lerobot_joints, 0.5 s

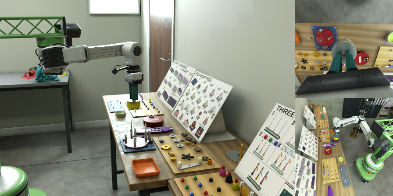R joints 96 102 -83 114 104 -91 15, 671 -354 201, 0 1 -100, -6 100 1, 17. Torso joints 329. Base. Camera 267 -1594 564, 34 90 -27, 93 -36 -1
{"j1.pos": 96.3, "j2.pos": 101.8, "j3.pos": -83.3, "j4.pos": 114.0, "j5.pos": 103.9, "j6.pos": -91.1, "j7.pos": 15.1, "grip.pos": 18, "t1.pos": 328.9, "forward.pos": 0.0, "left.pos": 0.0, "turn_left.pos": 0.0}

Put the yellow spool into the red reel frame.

{"j1.pos": 98.7, "j2.pos": 98.3, "j3.pos": -87.3, "j4.pos": 99.7, "j5.pos": 98.8, "j6.pos": -91.3, "j7.pos": -2.1, "grip.pos": 0, "t1.pos": 329.0, "forward.pos": 0.1, "left.pos": -0.1, "turn_left.pos": 0.0}
